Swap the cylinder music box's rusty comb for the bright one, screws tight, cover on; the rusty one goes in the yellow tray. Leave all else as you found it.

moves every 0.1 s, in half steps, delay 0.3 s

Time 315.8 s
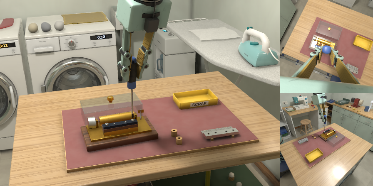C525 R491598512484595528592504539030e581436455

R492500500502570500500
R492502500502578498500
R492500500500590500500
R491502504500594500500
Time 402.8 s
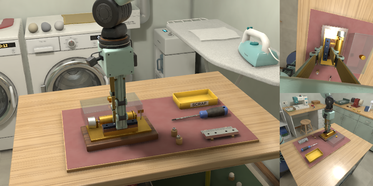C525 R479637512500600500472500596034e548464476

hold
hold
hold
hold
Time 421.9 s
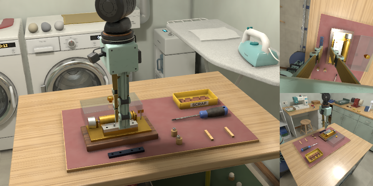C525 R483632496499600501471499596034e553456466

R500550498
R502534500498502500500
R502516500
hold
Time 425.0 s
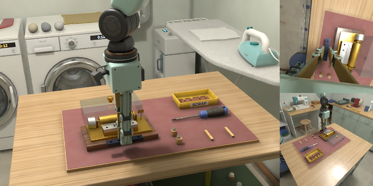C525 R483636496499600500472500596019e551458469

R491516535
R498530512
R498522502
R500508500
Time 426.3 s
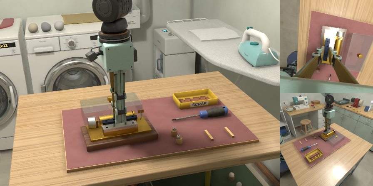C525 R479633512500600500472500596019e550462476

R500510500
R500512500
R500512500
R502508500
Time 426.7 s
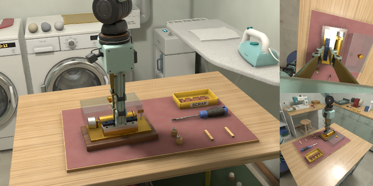C525 R479636512500600500471500596020e549463476

R500504500
R500500500
hold
hold
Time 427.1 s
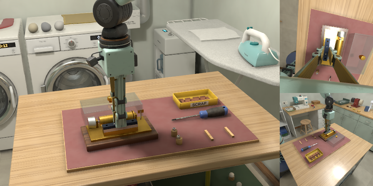C525 R479637512499600500471500596019e549463477

R500502500500500498514
hold
hold
hold
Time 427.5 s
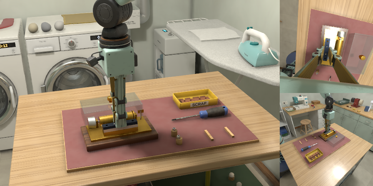C525 R479637512500600500471500596019e548464477

hold
hold
R500490500
R500476500
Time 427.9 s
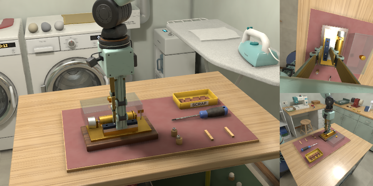C525 R479637512500600500471500596034e548464477

R513460498500492500486
R532450494498478500500
R561460489498460500500
R590488486500440500500
R607512483500428500500
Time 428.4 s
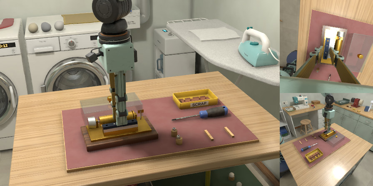C525 R481631511500600500467500594034e554459474

R614518481498424498500
R612516480498426498500
R609516482501428496500
R592522485501438496500
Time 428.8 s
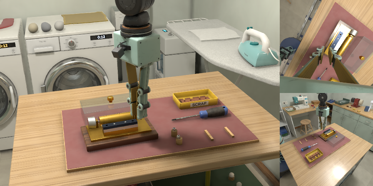C525 R501629508499600500428499570020e565450473

R565534488499454496500
R538544495499474496500
R515542497499490496500
R504528499
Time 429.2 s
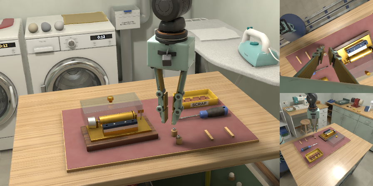C525 R522634504498600501404498527020e572446474

hold
R500502500
R500500500
hold
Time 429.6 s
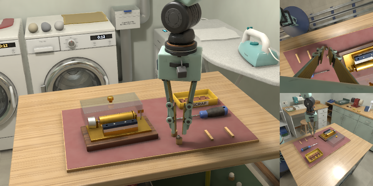C525 R525641504500600500402500519020e568450477

hold
hold
R496510501500498500500
R495518503500496500500
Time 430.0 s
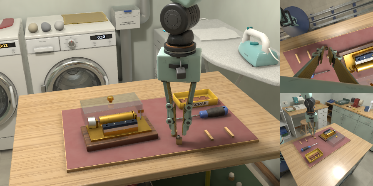C525 R525641504500600500402500520020e568450477

R495522503
R500516500
R500510500
hold
R500500500
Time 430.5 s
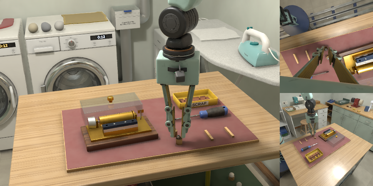C525 R524645504500600500402500518020e565453479

R500500500500500500480
hold
hold
hold
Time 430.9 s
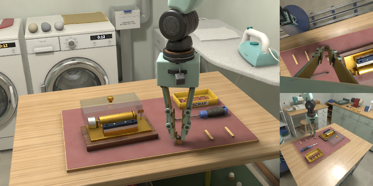C525 R524646504500600500402500518018e564453479

hold
hold
R498486500
R498470500
R500454500
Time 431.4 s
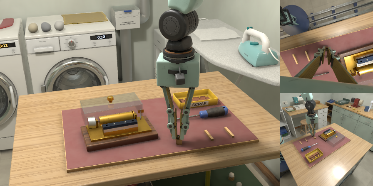C525 R525646504500600500402500518009e564453479

R500448500
R496444499500496500500
R486446501500492498500
R463452503500478498500
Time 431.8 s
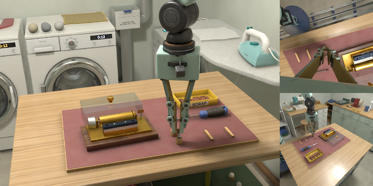C525 R524637504500600500402500518009e570448475

R438462505500462498500
R411480506500448500500
R395494509500438502500
R386502509498434502500
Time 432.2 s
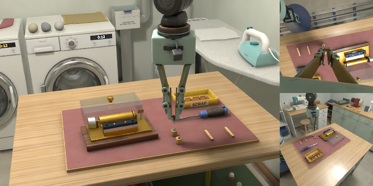C525 R517626504501600500400501502009e573444470

R386502509500432502500
R386502509499432504500
R388500510501434506500
R397502509501440506500
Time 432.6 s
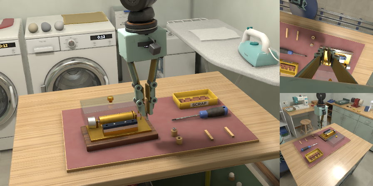C525 R494625506503600500411502455009e561452471

R411508506499448506500
R446518504499468504500
R477526504501486504500
R496518501
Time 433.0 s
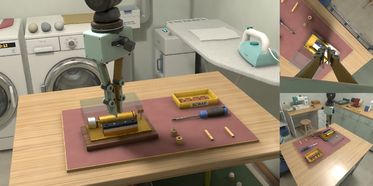C525 R472625508502600500439501421009e549461472

R500508500
R502500500500500502500
R500502500
hold
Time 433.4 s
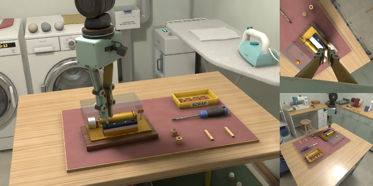C525 R469629509500600500444500417009e547463473

hold
R500502500
R498504500
R498508500
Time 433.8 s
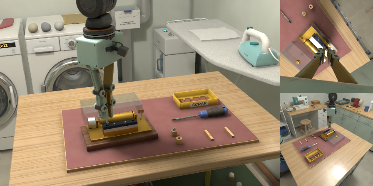C525 R469629509500600500444500417009e547463473

R500510500
R500512500
R502516500
R502524500
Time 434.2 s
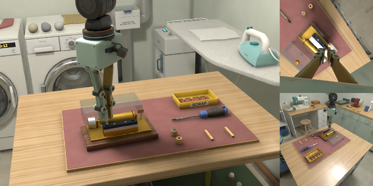C525 R469630509500600500444500417009e546464473

R502530500
R502532502
R503534505500506498500
R504526503500534498500
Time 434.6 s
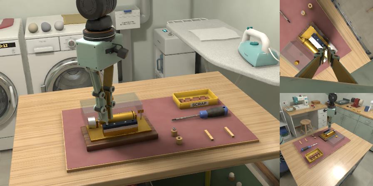C525 R469631508499600500444499417009e546464473

R502516498500566500500
R502516498500580500500
R502514498500582500500
R500514498498582500500
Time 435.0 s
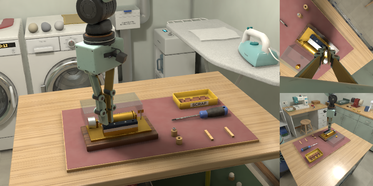C525 R469633509500600500425500434009e545466474

R500514498498582500500
R500514498500582500500
R500512498500582500500
R500512500500582500500
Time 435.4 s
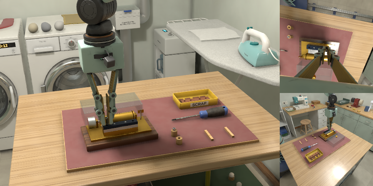C525 R469634509500600500400500496009e545466474

R502512500500582500500
R502510500500582500500
R502510500500582500500
R502510500500582500500
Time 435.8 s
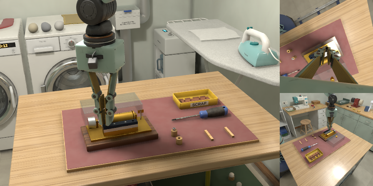C525 R469634509500600500412500547009e545466474

R502510500498582500500
R502510498498582498500
R502510498498580498500
R502510498500582498500
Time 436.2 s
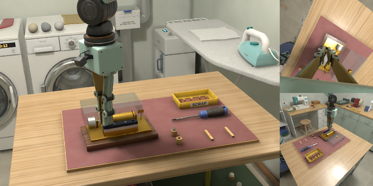C525 R469634509499600500455499589009e545466474

R502510498500582500500
R502510498500582500500
R502508498500582500500
R502508498498582500500
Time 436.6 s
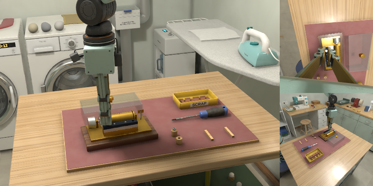C525 R469634509500600500514500599009e544466474

R502508498498582500500
R502508498498582500500
R502508498500582498500
R502508498500582498500
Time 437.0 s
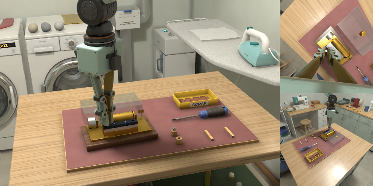C525 R469634509500600500568500574008e545466474

R500508498500582500500
R500508498500582502500
R500508498498582502500
R500508498498582500500
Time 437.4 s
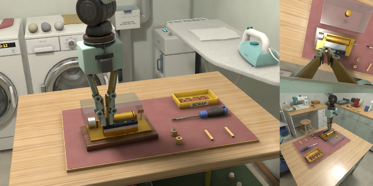C525 R469634509500600501599500514008e544466474

R498508498498582500500
R498508498500582500500
R498508498500582500500
R498508498500582500500
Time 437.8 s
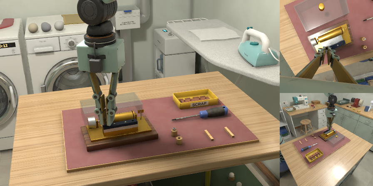C525 R470634509501600500592499462009e544466474

R498508498500582500500
R498508500500582502500
R498508500502582502500
R498508500500582500500
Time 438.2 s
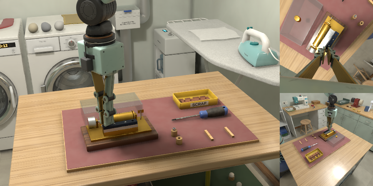C525 R469634509501600500554499416008e544466474

R498508500500582500500
R500508500500578500500
R500508498500552500500
R500508498500520500500
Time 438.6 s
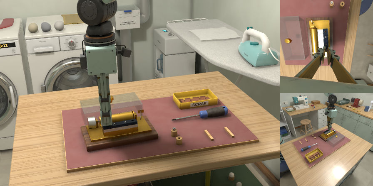C525 R469634509500600500496500400008e544466474

hold
hold
R500500500
hold
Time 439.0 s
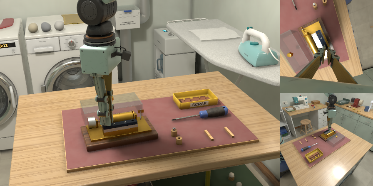C525 R469634509500600500473500404008e545466474

hold
hold
R500500500500500500510
R500500500500500500508
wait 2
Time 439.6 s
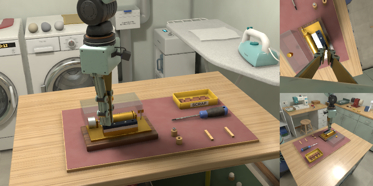C525 R469634509500600500473500404009e545466474

hold
R500502500500484500500
R498506500500458500500
R498506500500438500500
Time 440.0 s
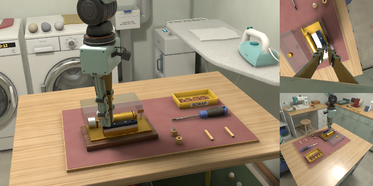C525 R469634509500600500473500404017e545466474

R500504500500426500500
R500500500500422500500
R500500500500420500500
R500500500500420500500
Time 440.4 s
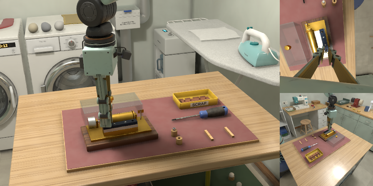C525 R469635509500600500507500400017e544466474

R500500500500420500500
R500500500500420500500
R500500500500420500500
R500500500500422500500
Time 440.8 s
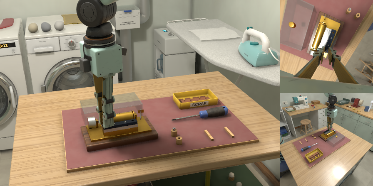C525 R469635509500600500563500422017e544466474

R500500500500420500500
R500500500498420500500
R500500500498420500500
R500500502500420500500
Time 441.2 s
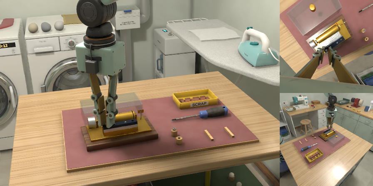C525 R469635509500600500596500471017e544466474

R500500500500420500500
R500500498500420500500
R500500500500422500500
R500500500500422500500
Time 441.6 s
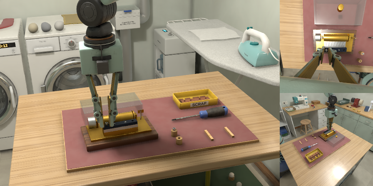C525 R469635509500600500595500531017e544466474

R500500500500420500500
R500500500500420500500
R500500500500420500500
R500502500500420500500
